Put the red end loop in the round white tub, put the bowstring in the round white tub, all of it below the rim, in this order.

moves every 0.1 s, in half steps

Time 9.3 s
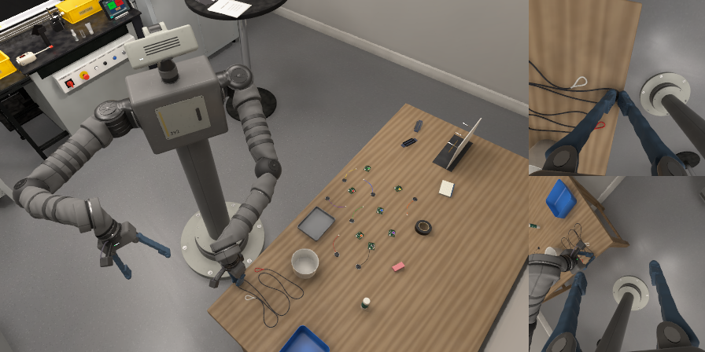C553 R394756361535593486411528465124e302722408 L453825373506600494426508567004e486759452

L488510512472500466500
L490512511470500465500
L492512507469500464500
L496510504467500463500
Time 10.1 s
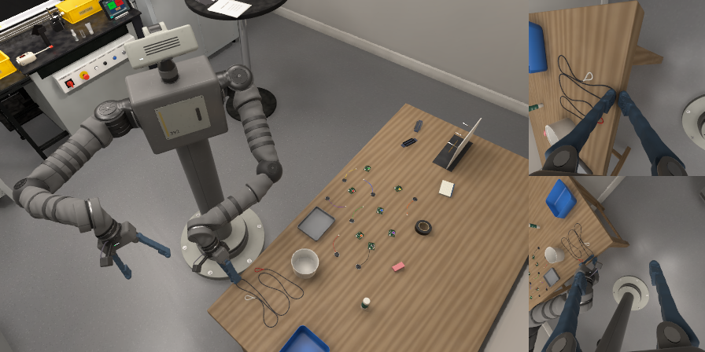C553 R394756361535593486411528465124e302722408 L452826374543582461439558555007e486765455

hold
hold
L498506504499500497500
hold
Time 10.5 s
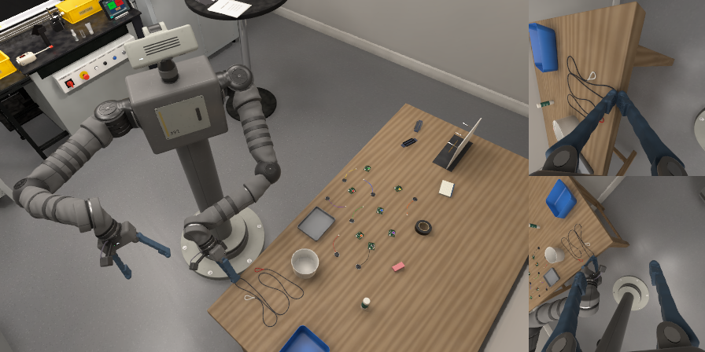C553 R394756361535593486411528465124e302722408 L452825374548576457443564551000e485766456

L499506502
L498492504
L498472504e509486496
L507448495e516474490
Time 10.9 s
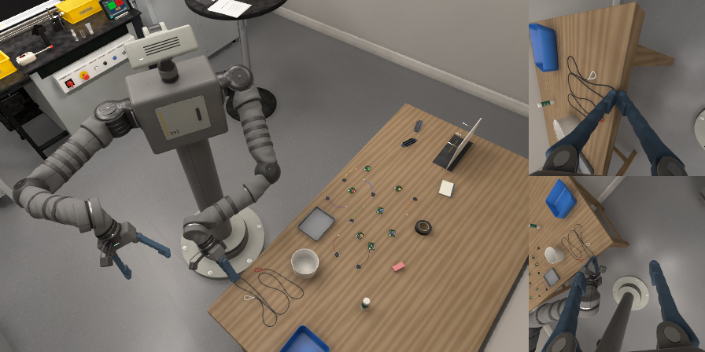C553 R394756361535593486411528465124e302722408 L452824375548576457443565551000e485766456

L521428479
L536416469
L540416464
L531436473
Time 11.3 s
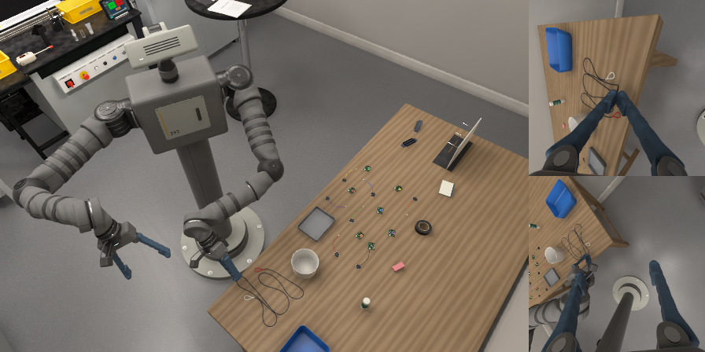C553 R394756361535593486411528465124e302722408 L456812371548577457443564551000e488760453

hold
L508486493
hold
hold
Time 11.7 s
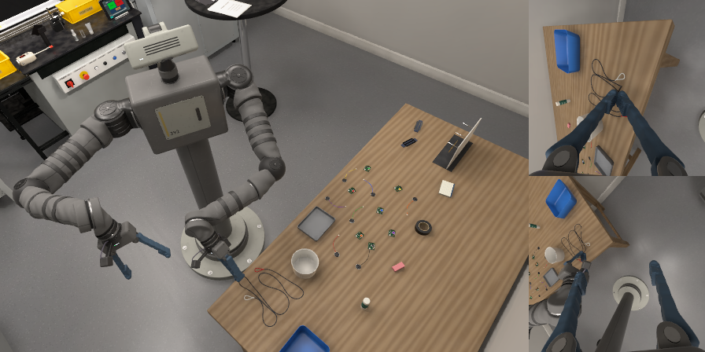C553 R394756361535593486411528465124e302722408 L458808369548577457443564551000e489758453

hold
L520458505500506500500
L541416512502512501500
L559382516503516499500
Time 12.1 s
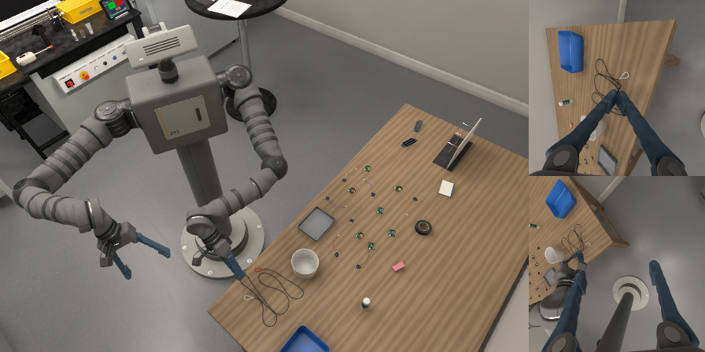C553 R394756361535593486411528465124e302722408 L461803369547577456445564553000e493756453

L563372518503518499500e582438519
L564368516504518497500
L565366517504518497500
L564364519504518497500
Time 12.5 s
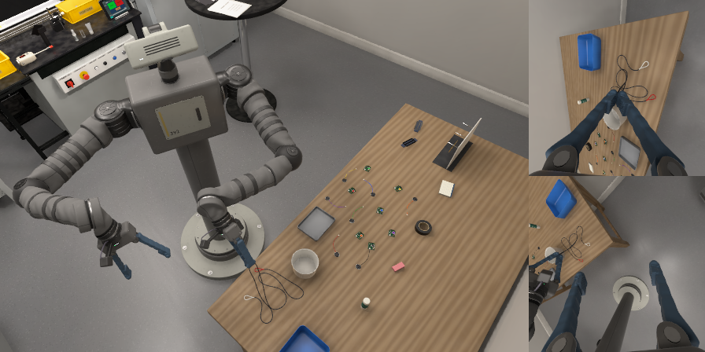C553 R394756361535593486411528465124e302722408 L471782372543577452451564559000e506746456

L564364519504518497500
L563364518502518496500
L561364517502518496500
L559364516502518496500
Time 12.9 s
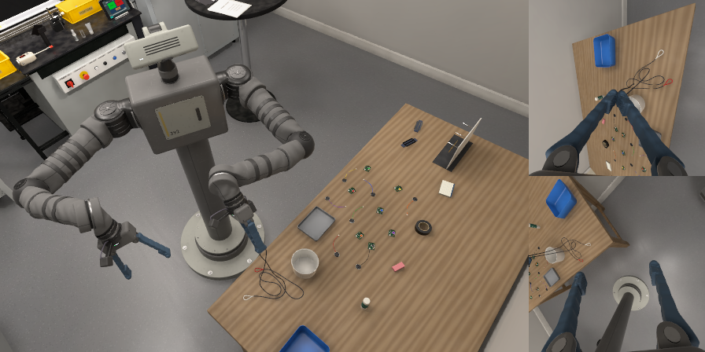C553 R394756361535593486411528465124e302722408 L481760375539577449458564564000e516735461

L559362516502518496500
L559362516502518496500e536434527
L557360515502518496500e530436526
L555360514500518496500e524438523
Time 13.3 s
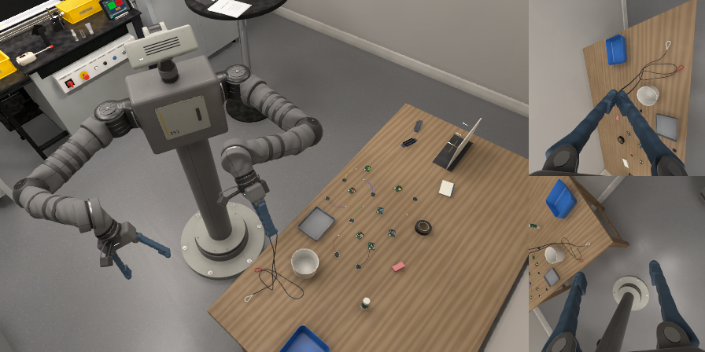C553 R394756361535593486411528465124e302722408 L490738377535577446466564569000e522724465

L555360514499518497500e520436523
L551360514500518496500e514434521
L551360514500518496500e509432518
L547358514498518495500e504432515
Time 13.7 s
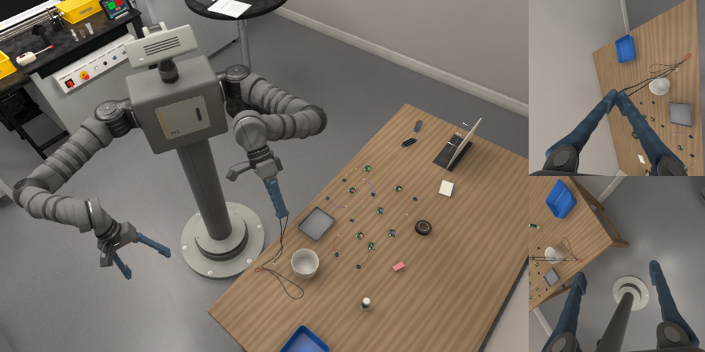C553 R394756361535593486411528465124e302722408 L499716379531576443475565572000e525713468

L545358513498518495500e498432513
L543356512498518495500e492430507
L541356512498518495500e485428504
L538356510496518494500e477426502
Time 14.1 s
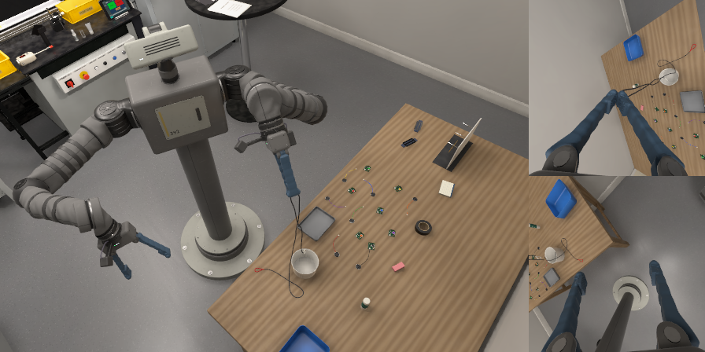C553 R394756361535593486411528465124e302722408 L506693381526575439484566574000e524702470

L535354511496518491500e471426499
L531354509491516487500e466428497
L528352507488516483500e461432494
L526352506484514479500
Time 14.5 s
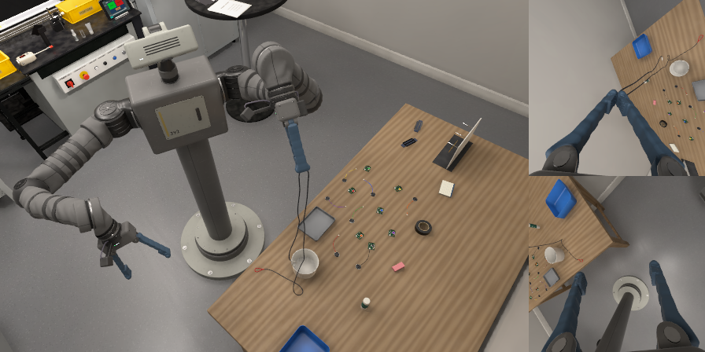C553 R394756361535593486411528465124e302722408 L511669382524572434495568573000e519690469

L523352507482512478500
L520352505480510477500
L518350504478506478500
L514350503477504479500
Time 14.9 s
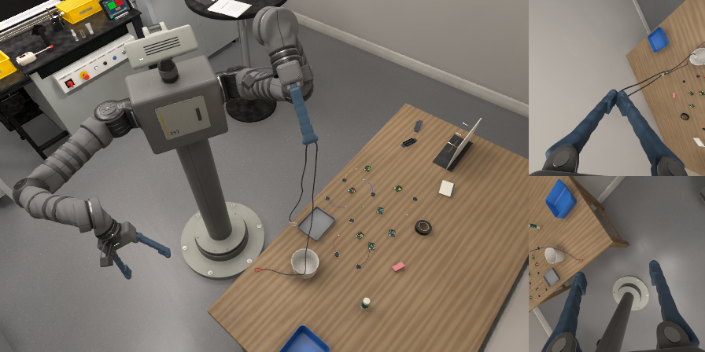C553 R394756361535593486411528465124e302722408 L515646383527562426508575566000e511678469

L510350503474502480500
L506352501472500484500
L506356501471498486500
L504364500469498487500
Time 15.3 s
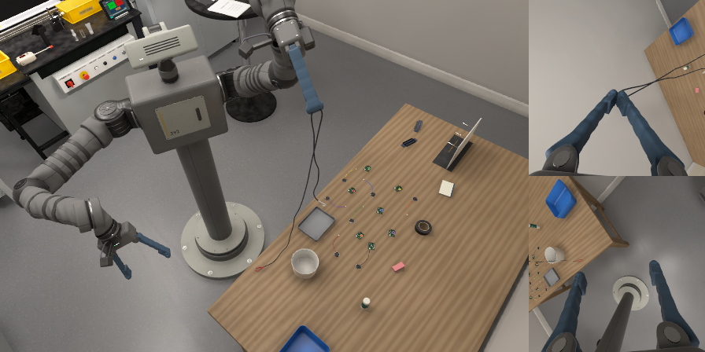C553 R394756361535593486411528465124e302722408 L516622383531550419515582556000e501665472

L504372502467498486500
L503380499465498485500
L503384499465498485500
L501386498465498485500
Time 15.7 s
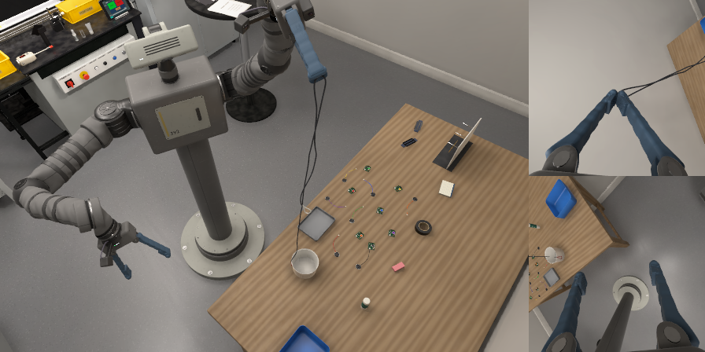C553 R394756361535593486411528465124e302722408 L517603383534533412520589542000e495657477

L503392499467500486500
L501422498474500489500
hold
L503480499
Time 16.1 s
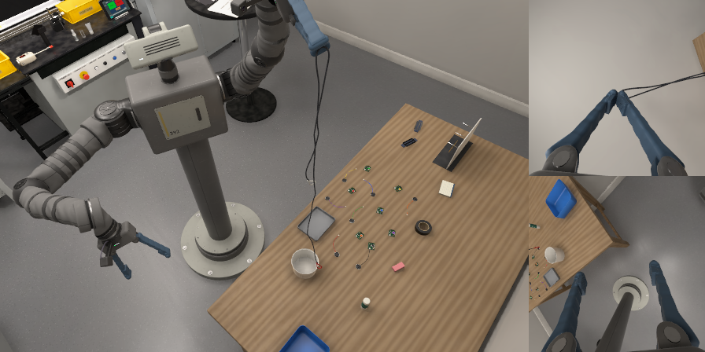C553 R394756361535593486411528465124e302722408 L516590383535519408526592529000e491653479

hold
hold
hold
hold
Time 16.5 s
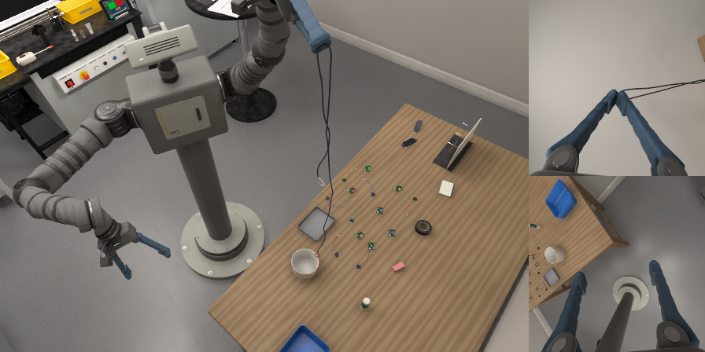C553 R394756361535593486411528465124e302722408 L517589383536517408526593527000e491653479

hold
hold
hold
hold
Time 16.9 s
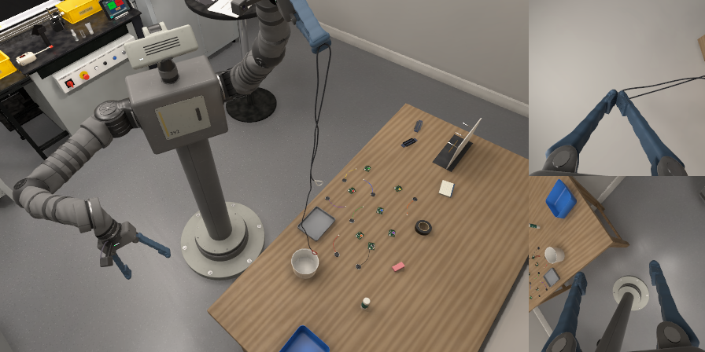C553 R394756361535593486411528465124e302722408 L517589383536517408526593527000e492653479

hold
hold
hold
hold
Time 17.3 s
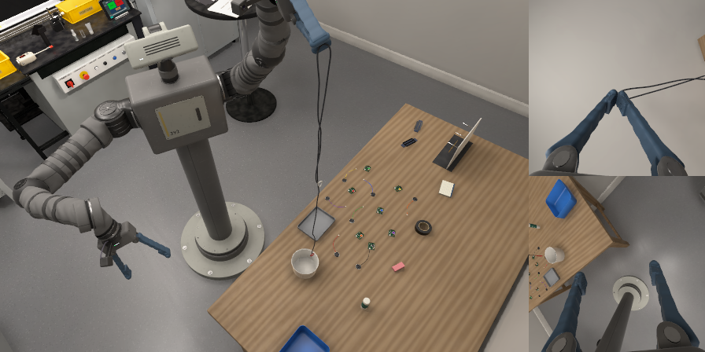C553 R394756361535593486411528465124e302722408 L517589383536517408526593527000e492653479

hold
hold
hold
hold
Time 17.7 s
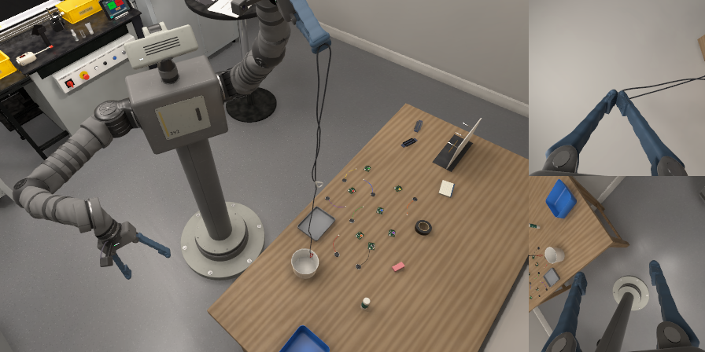C553 R394756361535593486411528465124e302722408 L517589383536517408526593527000e492653479

hold
hold
hold
hold
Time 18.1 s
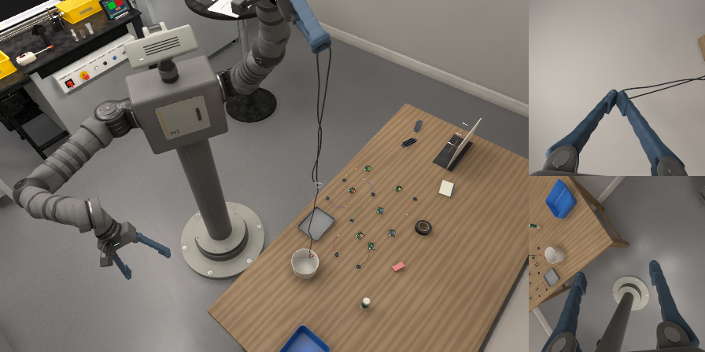C553 R394756361535593486411528465124e302722408 L517589383536517408526593527000e492653479

hold
hold
hold
hold
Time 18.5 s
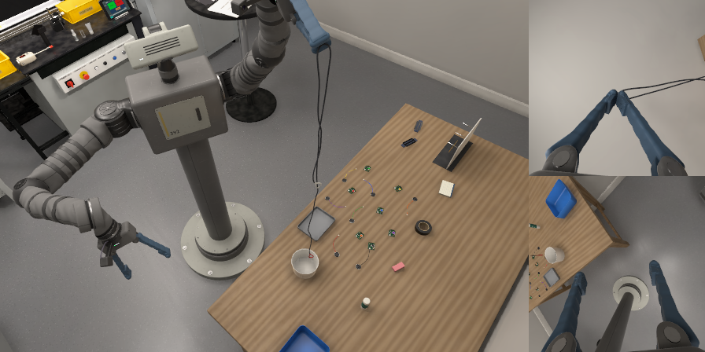C553 R394756361535593486411528465124e302722408 L517589383536517408526593527000e492653479

hold
hold
hold
hold
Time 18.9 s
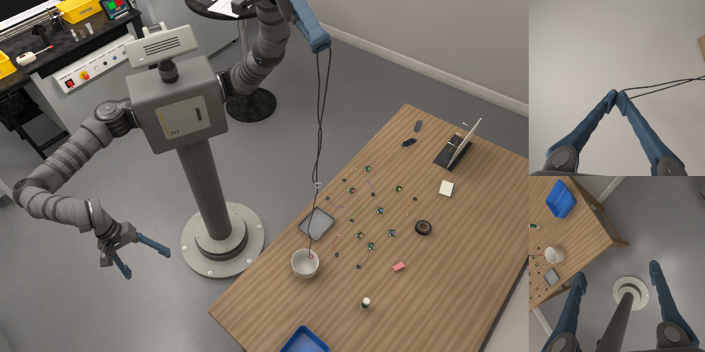C553 R394756361535593486411528465124e302722408 L517589383536517408526593527000e492653479

hold
hold
hold
hold
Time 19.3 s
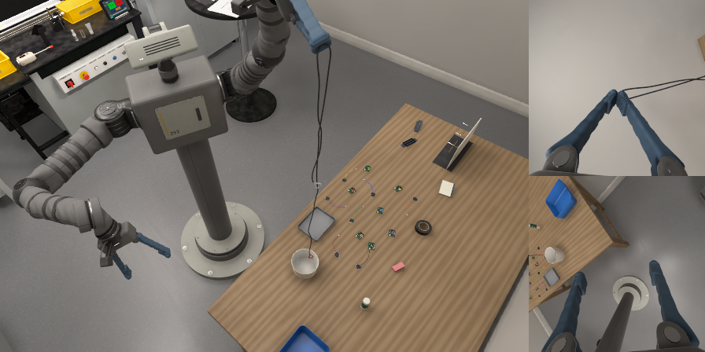C553 R394756361535593486411528465124e302722408 L517589383536517408526593527000e492653479

hold
L505520494505498507500
L511542487510498512500
L515558483513496515500
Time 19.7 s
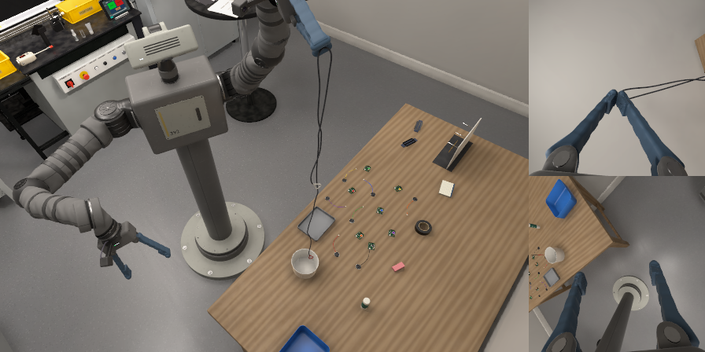C553 R394756361535593486411528465124e302722408 L517591383536520409524593529000e491653479

L521564481513496518500
L522566482510492525500
L523566480506490532500
L521566479503486539500
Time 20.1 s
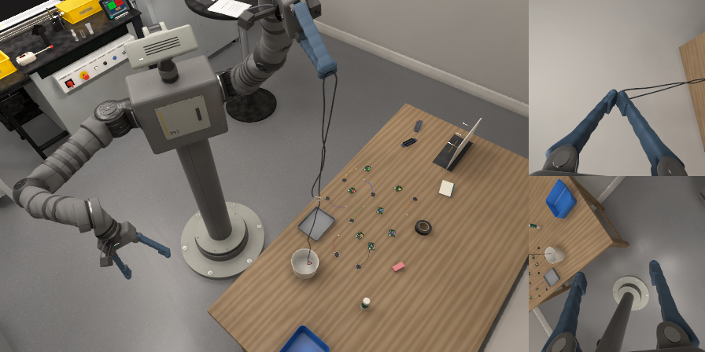C553 R394756361535593486411528465124e302722408 L521601379536529411511593535000e493656476

L520566483499482547500
L510566494501480552500
L500566504502478555500
L497566514502478555500
